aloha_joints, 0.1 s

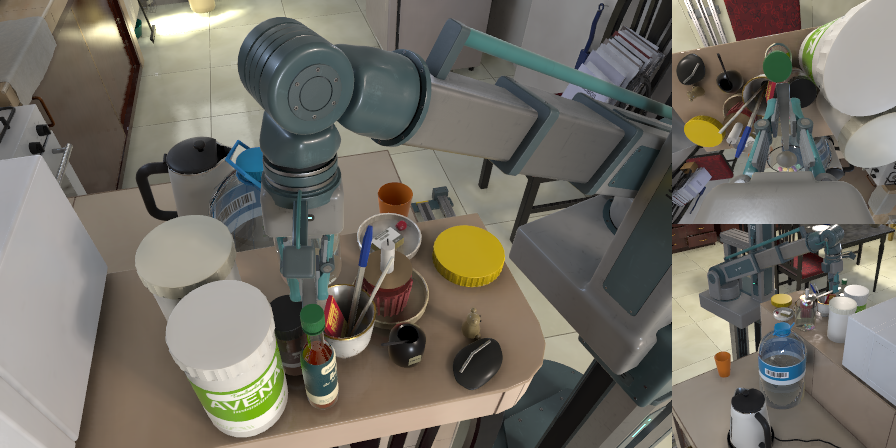R joints -92 118 138 138 5 -114 114, 8 664 422, -9 7 -99, 34 94 4, 13. Torso joints 688. Base. Camera -300 751 842, 64 -25 -72, -41 -91 -4
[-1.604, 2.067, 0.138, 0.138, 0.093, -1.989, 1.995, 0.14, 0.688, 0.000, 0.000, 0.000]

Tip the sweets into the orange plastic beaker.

[-1.582, 2.077, 0.136, 0.136, 0.105, -1.991, 2.006, 0.00, 0.688, 0.000, 0.000, 0.000]
